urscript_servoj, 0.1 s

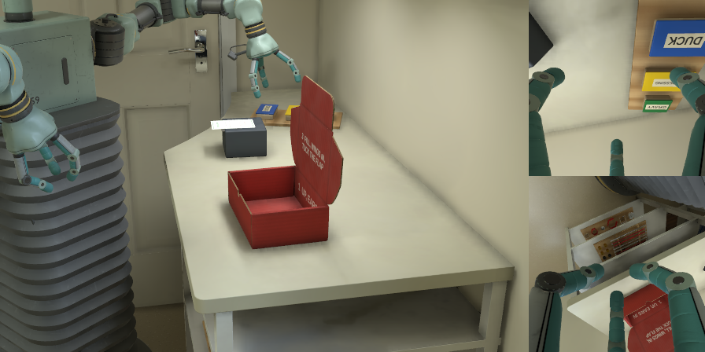R joints 86 59 -69 114 -103 105 112, 428 -215 169, -1 43 -91, -3 90 43, 35, tips 0 -26 146, 22 13 146, -22 12 146. L joints 78 119 -74 107 -114 89 112, 231 666 135, 29 14 -95, -83 53 -18, 131, tips 0 74 147, 63 -37 147, -63 -36 147. Torso joints 339. Base. Camera 1481 -909 641, -59 72 -37, 78 63 0
servoj([1.4999, 1.0331, -1.1965, 1.9838, -1.7964, 1.8277, 1.9516]) # right
rq_move(193) # right
set_thumb([0.000, -0.026, 0.146]) # right
set_index([0.022, 0.013, 0.146]) # right
set_middle([-0.022, 0.012, 0.146]) # right
servoj([1.3581, 2.0737, -1.2992, 1.8631, -1.9880, 1.5575, 1.9579]) # left
rq_move(20) # left
set_thumb([0.000, 0.074, 0.147]) # left
set_index([0.063, -0.037, 0.147]) # left
set_middle([-0.063, -0.036, 0.147]) # left
set_torso([0.339])
set_base([0.000, 0.000, 0.0000])

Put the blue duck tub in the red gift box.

servoj([1.5013, 1.0320, -1.1969, 1.9827, -1.7968, 1.8293, 1.9513]) # right
set_index([0.022, 0.012, 0.147]) # right
servoj([1.3949, 2.1372, -1.3745, 1.7039, -1.9314, 1.5061, 1.7563]) # left
set_thumb([0.000, 0.073, 0.146]) # left
set_index([0.064, -0.037, 0.146]) # left
set_middle([-0.064, -0.036, 0.146]) # left
set_base([0.000, 0.000, -0.0001])
